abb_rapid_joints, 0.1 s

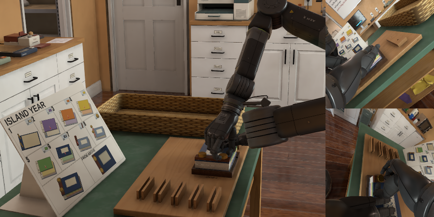R joints 119 30 -143 113 62 -12 46, 437 -84 70, 0 0 -100, 55 84 0, 19, tips 17 23 106, 17 70 108, 7 43 74, -9 40 66, -21 39 60. L joints 76 -7 -110 101 -165 84 -77, 376 -179 22, 27 -10 -96, -90 33 -29, 30, tips 55 -104 75, 27 -143 96, 4 -154 102, -17 -145 97, -40 -123 85. Torso joints 282. Base. Camera 390 1337 667, 15 -94 -29, -99 -15 -3
T_ROB_R: MoveAbsJ [118.7,29.7,-143.4,112.9,62.4,-12.2,45.9], vmax, fine, tool0;
T_ROB_R: g_MoveTo 18.5;
T_ROB_R: Set_thumb [16.9,23.3,106.5];
T_ROB_R: Set_index [16.8,70.3,107.6];
T_ROB_R: Set_middle [6.5,43.3,74.4];
T_ROB_R: Set_ring [-9.4,40.0,65.7];
T_ROB_R: Set_little [-21.3,39.1,59.5];
T_ROB_L: MoveAbsJ [75.7,-6.9,-110.4,100.5,-164.8,84.3,-76.9], vmax, fine, tool0;
T_ROB_L: g_MoveTo 29.6;
T_ROB_L: Set_thumb [55.3,-103.7,74.5];
T_ROB_L: Set_index [27.1,-143.2,96.4];
T_ROB_L: Set_middle [3.7,-153.6,102.0];
T_ROB_L: Set_ring [-17.3,-145.1,97.1];
T_ROB_L: Set_little [-40.1,-123.0,84.9];
Set_torso [281.7];
Set_base [0.0,0.0,0.0];

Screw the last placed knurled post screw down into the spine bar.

T_ROB_R: MoveAbsJ [121.3,27.3,-146.9,111.1,88.6,-6.7,18.4], vmax, fine, tool0;
T_ROB_R: g_MoveTo 19.0;
T_ROB_R: Set_thumb [16.6,22.5,106.5];
T_ROB_R: Set_index [17.0,70.6,107.6];
T_ROB_R: Set_middle [6.5,43.3,73.7];
T_ROB_R: Set_ring [-9.5,40.2,65.2];
T_ROB_R: Set_little [-21.0,39.3,58.7];
T_ROB_L: MoveAbsJ [76.1,-6.8,-109.7,100.7,-163.5,84.3,-77.5], vmax, fine, tool0;
T_ROB_L: g_MoveTo 26.6;
T_ROB_L: Set_thumb [55.5,-103.6,74.6];
T_ROB_L: Set_index [26.6,-143.5,96.7];
T_ROB_L: Set_middle [4.1,-147.3,108.5];
T_ROB_L: Set_ring [-17.3,-145.0,97.2];
T_ROB_L: Set_little [-39.6,-122.9,85.0];
Set_torso [277.8];
